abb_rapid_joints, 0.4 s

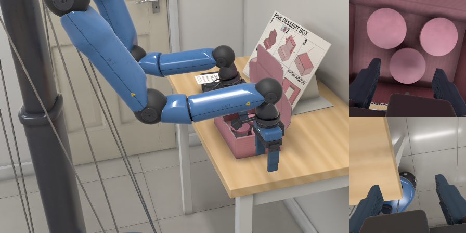R joints -1 23 79 2 -101 -14, 576 -199 119, 2 3 -100, 26 -96 -3, 77. L joints -17 9 94 -7 -89 28, 531 107 101, 26 4 -96, 21 -98 1, 75. Torso joints 832. Base. Camera 378 -1392 966, -4 86 -50, 100 2 -6
T_ROB_R: MoveAbsJ [-1.1,22.7,78.8,1.9,-100.5,-13.8], vmax, fine, tool0;
T_ROB_R: g_MoveTo 77.2;
T_ROB_L: MoveAbsJ [-16.7,8.8,93.8,-6.7,-88.8,28.4], vmax, fine, tool0;
T_ROB_L: g_MoveTo 75.4;
Set_torso [831.6];
Set_base [0.0,0.0,0.0];

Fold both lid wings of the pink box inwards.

T_ROB_R: MoveAbsJ [-5.2,29.8,76.2,6.6,-103.7,-37.7], vmax, fine, tool0;
T_ROB_R: g_MoveTo 29.8;
T_ROB_L: MoveAbsJ [0.8,7.5,100.6,9.3,-89.6,-7.8], vmax, fine, tool0;
T_ROB_L: g_MoveTo 35.4;
